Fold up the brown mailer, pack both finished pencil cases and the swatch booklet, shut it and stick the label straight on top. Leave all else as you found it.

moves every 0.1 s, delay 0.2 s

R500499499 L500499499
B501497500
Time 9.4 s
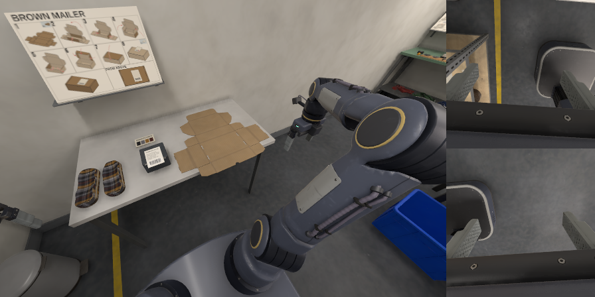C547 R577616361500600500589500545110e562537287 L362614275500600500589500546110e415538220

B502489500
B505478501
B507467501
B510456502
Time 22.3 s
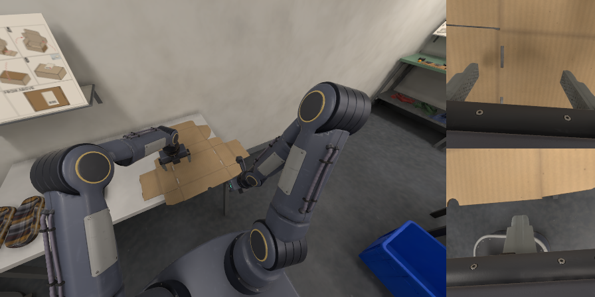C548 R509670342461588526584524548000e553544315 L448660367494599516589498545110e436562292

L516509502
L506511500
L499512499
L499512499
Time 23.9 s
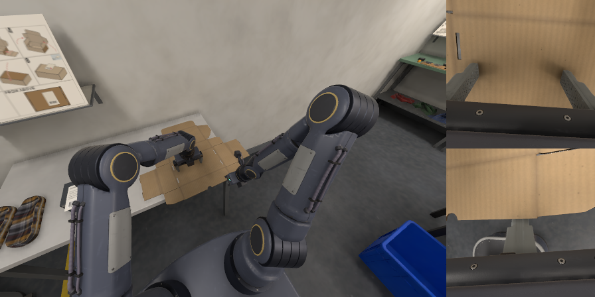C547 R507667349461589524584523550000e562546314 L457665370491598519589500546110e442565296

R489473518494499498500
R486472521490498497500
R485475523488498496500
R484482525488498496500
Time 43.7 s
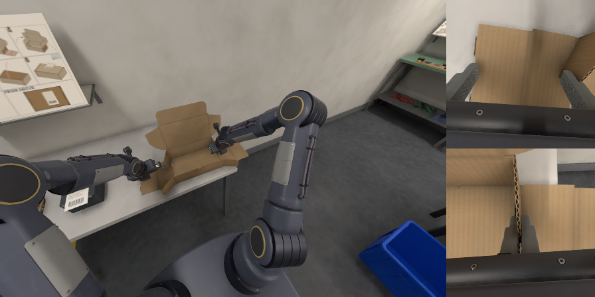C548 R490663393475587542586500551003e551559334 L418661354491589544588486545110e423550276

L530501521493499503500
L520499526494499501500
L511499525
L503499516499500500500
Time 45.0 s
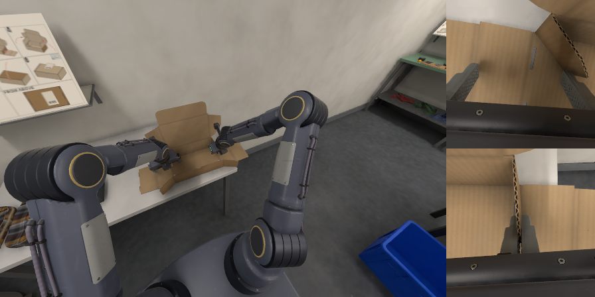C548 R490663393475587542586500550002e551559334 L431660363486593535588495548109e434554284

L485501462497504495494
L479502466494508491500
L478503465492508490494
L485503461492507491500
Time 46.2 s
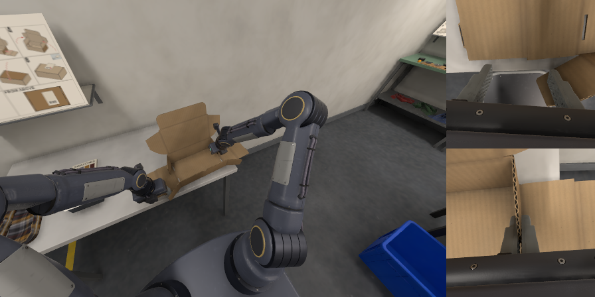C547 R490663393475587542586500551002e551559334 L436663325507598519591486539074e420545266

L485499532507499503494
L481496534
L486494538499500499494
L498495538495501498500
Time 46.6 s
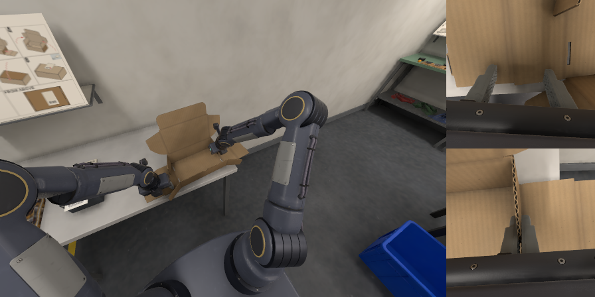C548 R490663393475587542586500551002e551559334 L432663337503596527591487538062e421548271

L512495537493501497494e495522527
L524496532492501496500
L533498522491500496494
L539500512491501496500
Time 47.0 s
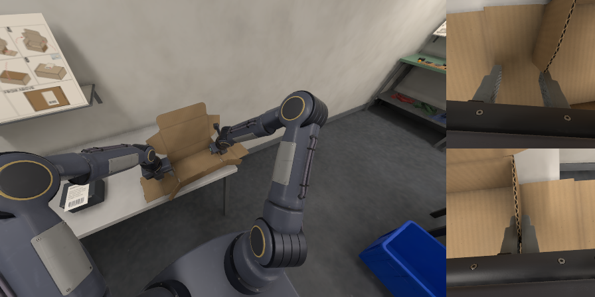C548 R490663393475587542586500551002e551559334 L435661352507598518591486539050e419556281

L536502499493501497494
L529502491495500497500
L517501492498500499494
L506500496
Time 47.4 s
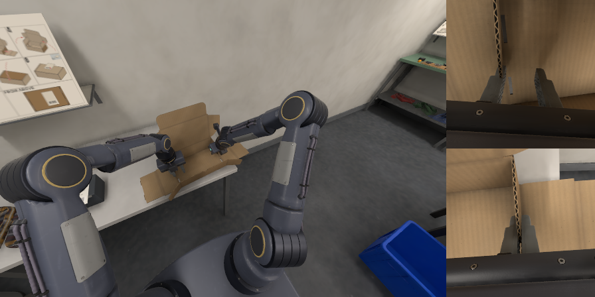C548 R490663393475587542586500551002e551559334 L450662354512599507591486539038e425560287

L500500499500500500494
hold
L500500499500500500494
hold
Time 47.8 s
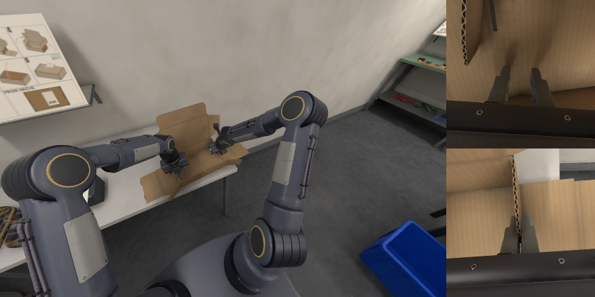C548 R490663393475587542586500551002e551559334 L451662354512599506591487539026e425560288

L500499499500500500494
hold
L499499499500500500495
hold
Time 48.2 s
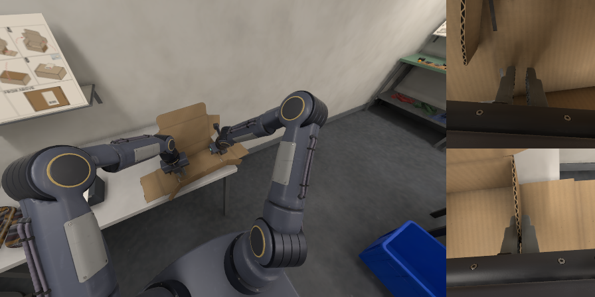C548 R490663393475587542586500551002e551559334 L451662353512599506591487540014e425560288

L500500499501500500497
hold
hold
L497498496501494500500
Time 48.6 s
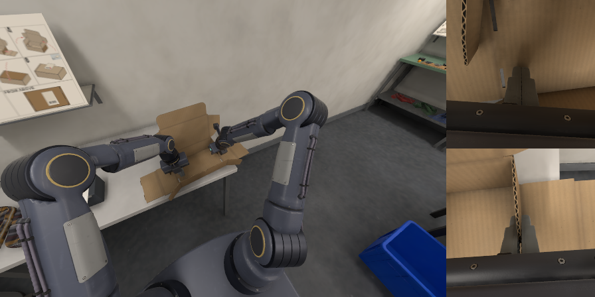C548 R490663393475587542586500551002e551559334 L451662353512599507591486539000e425560287

L493497492503488501500
L484497486506489503500
L474497482509493505500
L464495480510497504500
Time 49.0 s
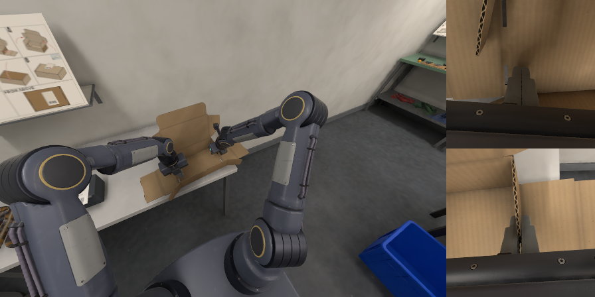C548 R490663393475587542586500551002e551559334 L448661350509599512586486549000e426556284

L458491481509499501500
L453488485508500497500
L449485489509500494500
L448488492509500494500
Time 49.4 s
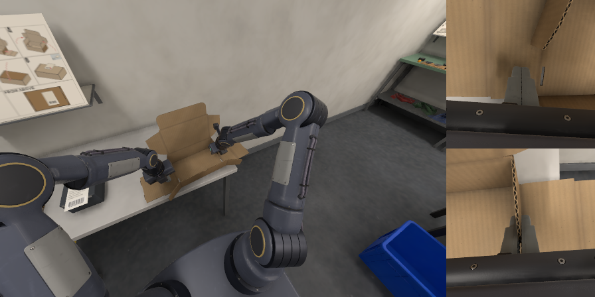C548 R490663393475587542586500551002e551559334 L431658343507596526585481549000e418549271

L446492492509500496500
R501505498496500502500 L447496493509501497500
R501504498494500505500 L449498496509500497500
R502504498493500508500 L456505499508500498500
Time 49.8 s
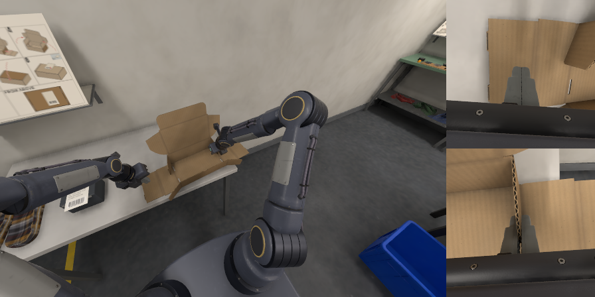C548 R490663393474587541586502551002e552559334 L410655340513592538583469546000e402550258

R501503498493500508500 L466513502506500500500
R501503499495500505500 L484519504
L498521506
L509517507
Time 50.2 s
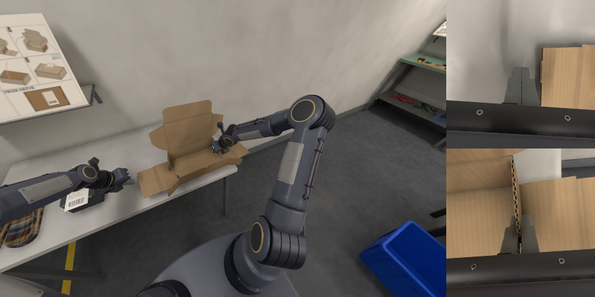C548 R491663393465587535585513551002e560563335 L396659341514588545583464543000e393557255

L513510508
L516502509
L517497509
R500504498500500496500 L519494510
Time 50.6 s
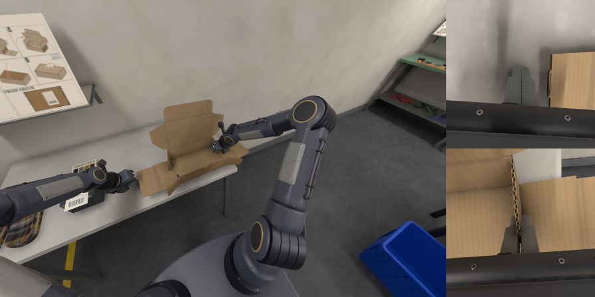C548 R491663393465587535585514551002e560563335 L400664344514588545583465543000e394559261

R499505497502500492500 L520494511
R496505495502499491500e480496503 L522493513501500500500
R495504495500498492500 L521493512
R497502496497498494500 L521489511
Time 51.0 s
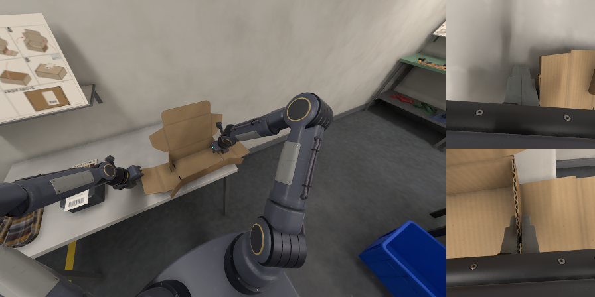C548 R491663393474588540587504550002e554560334 L408662349514588546583464543000e399557265

R497500497495498496500 L520486511
R499500498495499497500 L521482511
R498500498 L521479510500500501500
R499501497498499499500 L521475510500499505500
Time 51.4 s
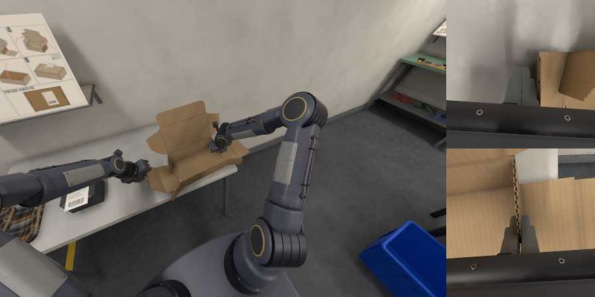C548 R491662393479591536586500550002e553561335 L416657353514588546583464543000e405554267

R499501498 L522472512500498508500
L524471512499498509500
L521473510499498509518e533488502
L519476509499498509500
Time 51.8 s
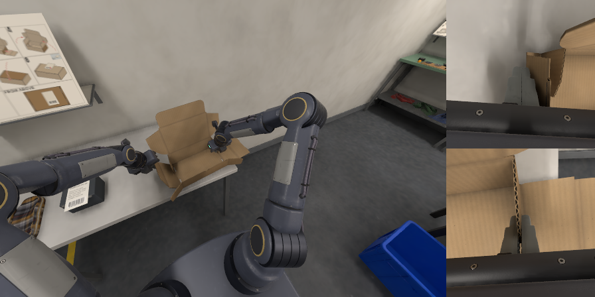C548 R490662393480592535586500551002e553561335 L424647358505589545585472545000e418547268

L518480508500498509540
L517485508500498510540
L515488506500498510540
L509494503500498507535
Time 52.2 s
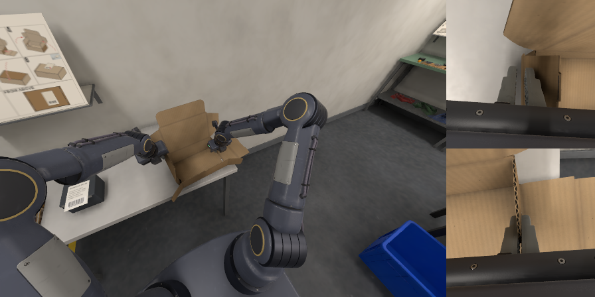C548 R490662393479592534586501551002e553561335 L432638362492589544586484548025e431544269

hold
hold
hold
hold
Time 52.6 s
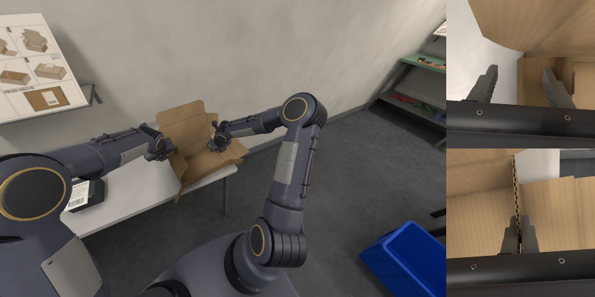C548 R490662393479592534586500551002e553561335 L434637363485589544586490550060e436544270

L506506498501498501500
L511514497501497502500
L511521497500497503500
L504523498498498503500
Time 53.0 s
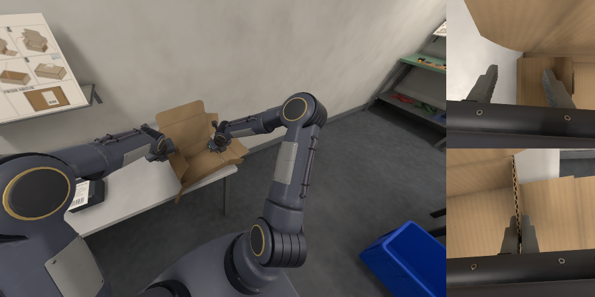C548 R490662393480592535586499551002e553561336 L436639362483588544585490551060e440544272

L499525497497499503500
L496524496498499503496
L497523497498499503500
L498524498497499504493
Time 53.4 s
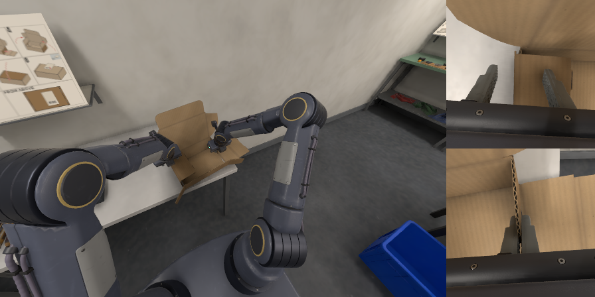C548 R490662393480592535586500551002e553561336 L437648362479588543584494553060e445547277

L500523499
L500521499498499503493
L501519499
L500516499499500501494
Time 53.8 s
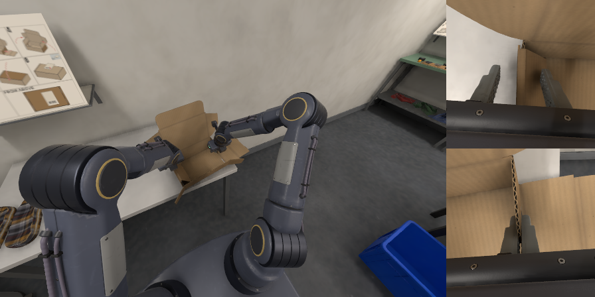C548 R490662393479591535586500551002e553561335 L438657363475588540584499554046e450551282

L499509499
hold
hold
L499500498500500501493
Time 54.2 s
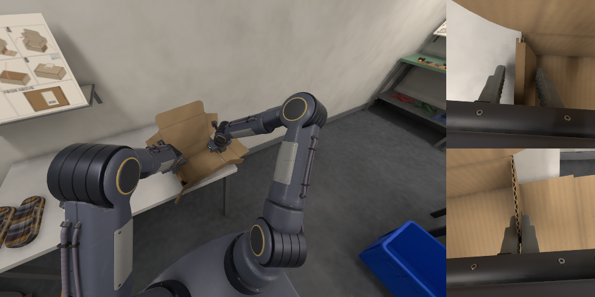C548 R490662393479591535586500551002e553561335 L438661363475588540584499554041e452553284

hold
L499500498500500500493
L499500499
L498500498499500500493
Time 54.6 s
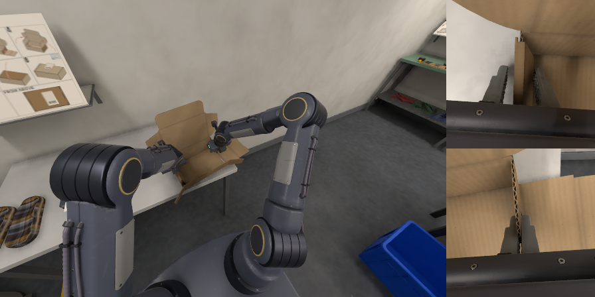C548 R490662392479591535585500552002e553561335 L438661363475588540584500554027e453553284

hold
L498500498500500501493
hold
L500500498499500501493
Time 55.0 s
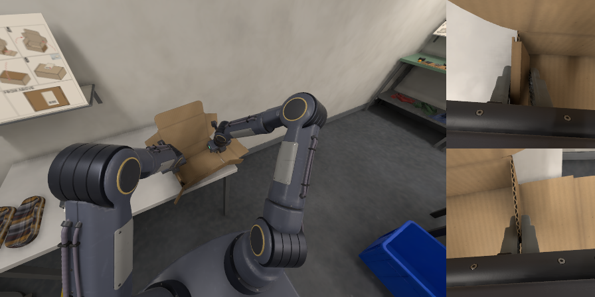C548 R490662392479591534585500552002e553561336 L438661363475588540584499555018e452553284

hold
L501500499500500500495
hold
L501500500500501500497
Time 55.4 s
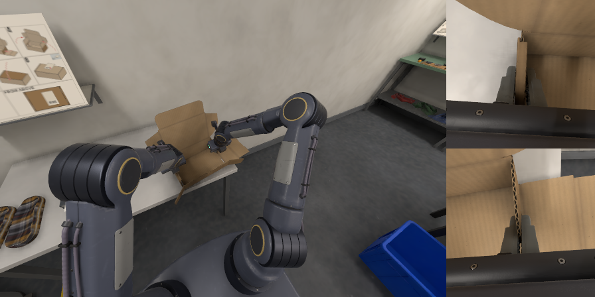C548 R490662393479592535586500551002e553561336 L438661362474588539583500555010e453553284

hold
L501500500500502500497
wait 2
L501504499
L501508499
L501512499
L501516499
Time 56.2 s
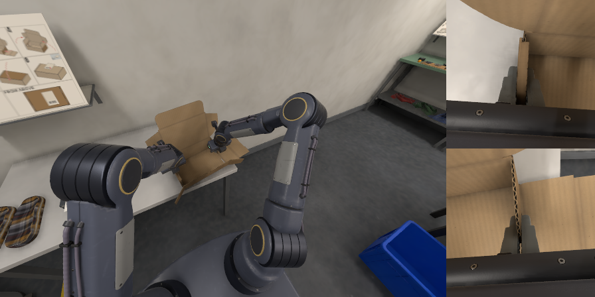C548 R490662393479592535586500551002e553561336 L437661363474588539583500556009e453554285

L501521499
L500524499500502500508
hold
L500521498
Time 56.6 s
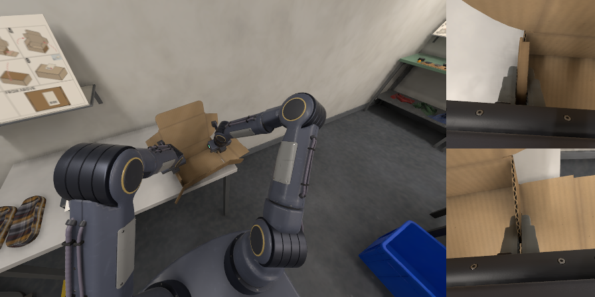C547 R490662393479591535586500551002e552561337 L437662363473588539582501557009e454555286

hold
hold
L499515499501502500508
L499514500
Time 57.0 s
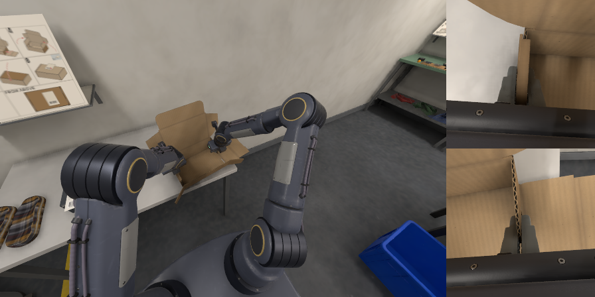C547 R490662393479591535586500551002e552561336 L438664363474589538583500556010e453555287

hold
hold
L499511500
L499508500502501501510
L500505500502501501508
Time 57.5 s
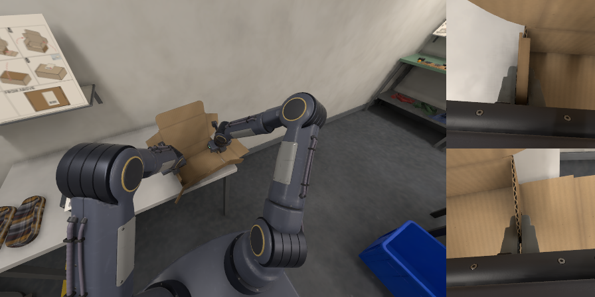C547 R490662393479591535586500551002e552561336 L438664363475589538583500556010e452555287

L499502499502501502509
L499499499
L500497499502501502521
L500494498501500502500
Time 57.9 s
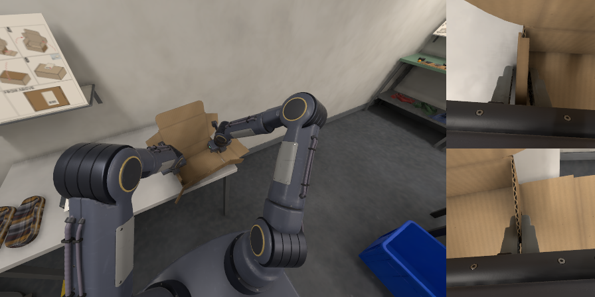C548 R490662393479591535586500551002e553561336 L438664362475589537584500555018e452555286

L500490498500499503528
L501486498495498506500
L502484497490497510500
L504483495487498512500
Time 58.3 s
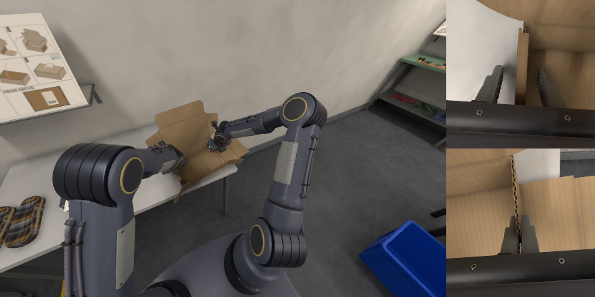C548 R490662393479591535586500551002e553561335 L438661362472589536583503555052e454554284

L505484492486498512500
L504487491486498512500
L504489491485498512500
L504491491485498512500
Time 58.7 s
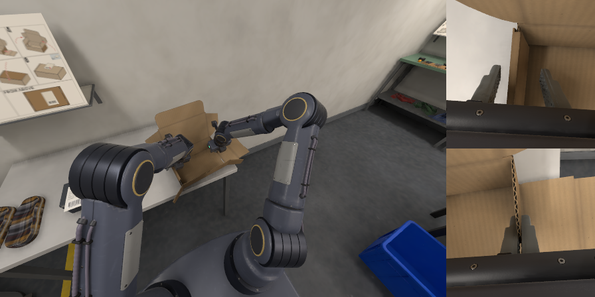C548 R490662393479591535586500551002e553561335 L440654359457588519579527555052e460556286

L504493492486498512500
L504494493486497512500
L504495493486497512500
L503497493488497511500
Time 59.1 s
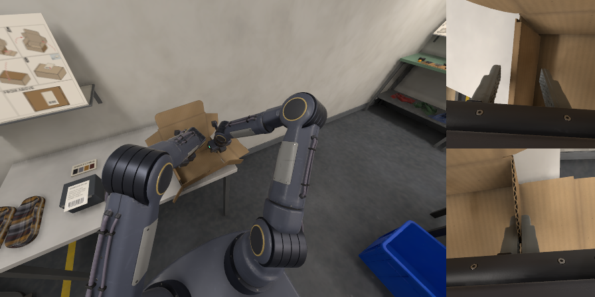C548 R490662393479591535586500551002e553561335 L442651356442582499571551549052e466564291

L502499494491498509500
L501499496495498505500
L500499498498499502500
hold
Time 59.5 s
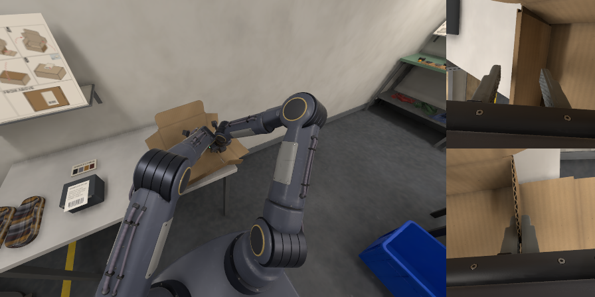C548 R490662393479591535586500551002e553561335 L443650354432571485561567542052e471571295

hold
hold
hold
L499500499
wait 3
L498500498500502500480
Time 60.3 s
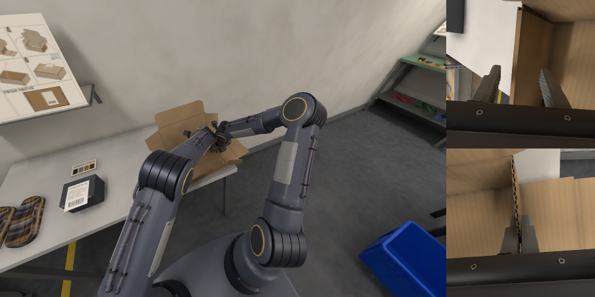C548 R490662393479591535586500551002e553561335 L443650354431571484560568542052e471572295

L498500497500503500460
L498499497500502500460
L499499498500501500460
L500499499500500500470
hold
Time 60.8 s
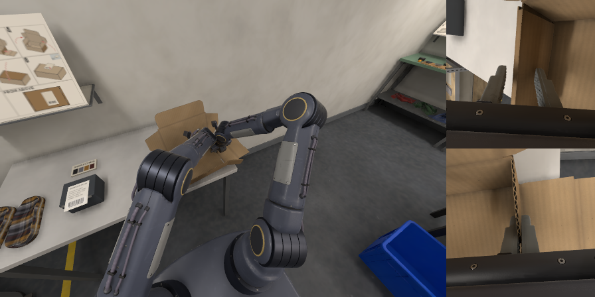C548 R490662393479591535586500551002e553561335 L442650354431571485561568540023e471570295

hold
hold
hold
hold
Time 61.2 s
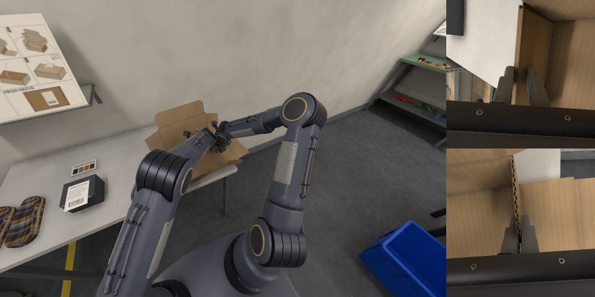C548 R490662393479591535586500551002e553561335 L442650354431571486561568541017e471570294

hold
hold
L499499498
hold
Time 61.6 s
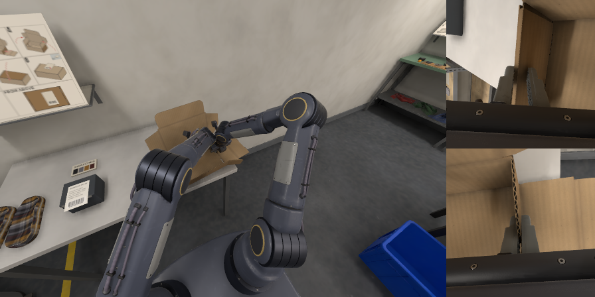C548 R490662393479591535586500551002e553561336 L442650354432572486562567541017e471570294

L498498498
hold
L497498497
L497498497
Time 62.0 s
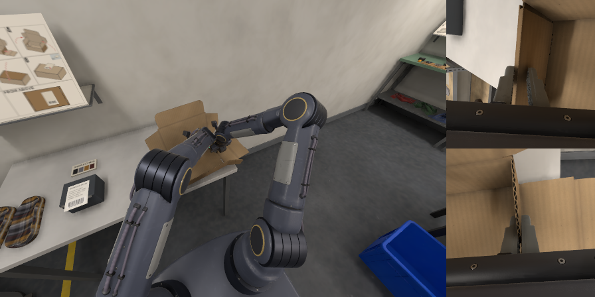C548 R490662393479591535586500551002e553561335 L442650354432572486562567541017e471570294

hold
hold
hold
hold
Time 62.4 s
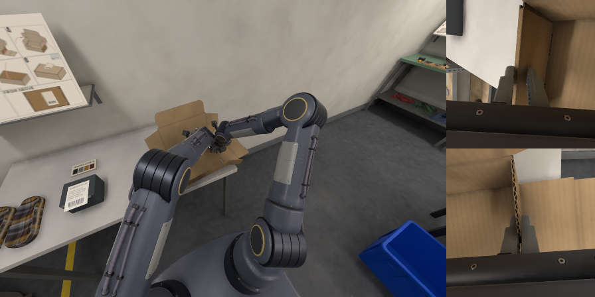C548 R490662392479591534586501552002e553561335 L442649354432572486562567541016e470569294

hold
L498499497501500498500
L498499497504500494500
L498498497505500491500
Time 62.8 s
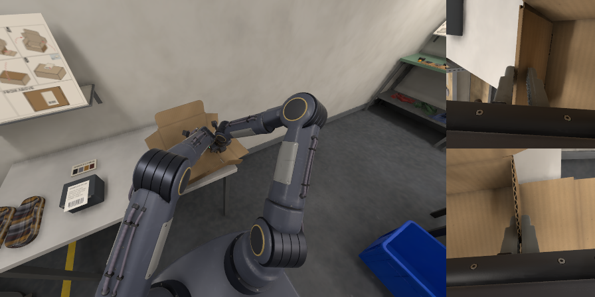C548 R490662392479591534586501552002e553561335 L442649354432572486562567541016e470569294

L499499498506500491500
L499499498506500490500
L499499498506501490500
L499498498506501490500
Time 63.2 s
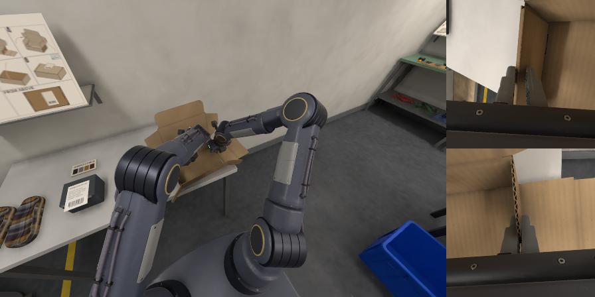C548 R490662392479591534586500552002e553561335 L442649354443582494571553547013e464561289

L499498498505500491500
L499498498503500495500
hold
hold
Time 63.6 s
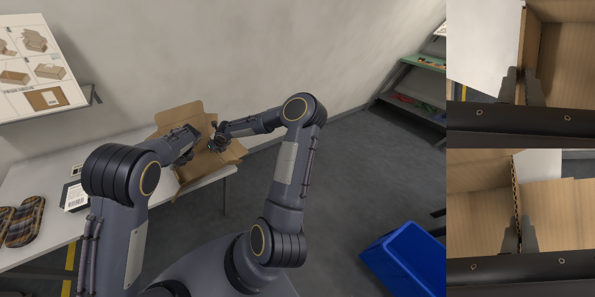C548 R490662392479592534586501552002e553561336 L442648354455589502577537551010e458555286

hold
L499499498502501496500
L499499498505501491500
L499498498507500488500
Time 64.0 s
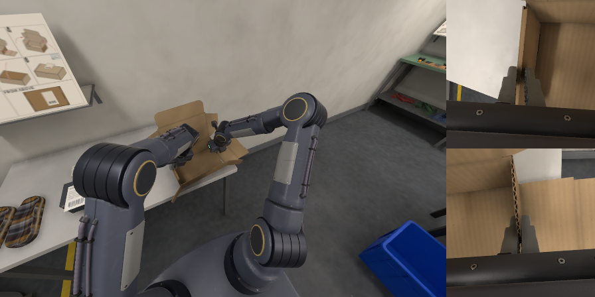C548 R490662392479592534586501552002e553561335 L442649354456590503578537551010e458555286

L500498498508500487500
L500498498508500487500
L500499499508501487500
L500499499507500488500
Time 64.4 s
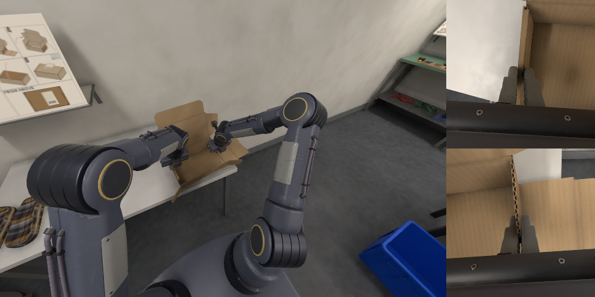C548 R490662392479592534586501552002e553561336 L442648354475596515583513555008e448549280

L500498499507500487500
L500498499508500487500
L500499499508500487500
L500499499507500488500
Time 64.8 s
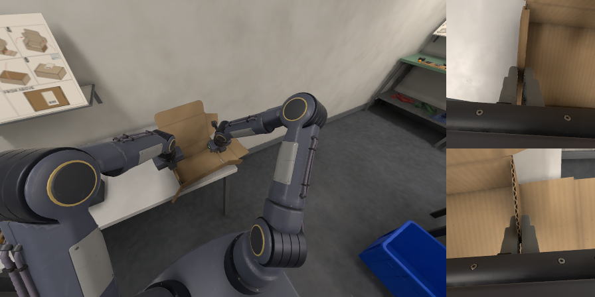C548 R490662392479592534586500552002e553561336 L442648354490596524584495555008e441547276

L500499499507500489500
hold
L500499499502499497500
hold
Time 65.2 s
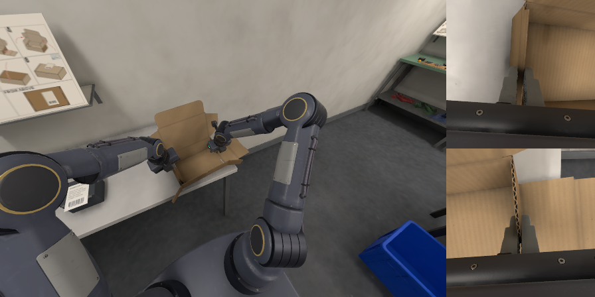C548 R490662393479592534586500552002e553561336 L443648354505594534582477553008e431545272

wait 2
L500498499500499499527
L499497498500500499540
L498492496500500500540
L498487494499501501540
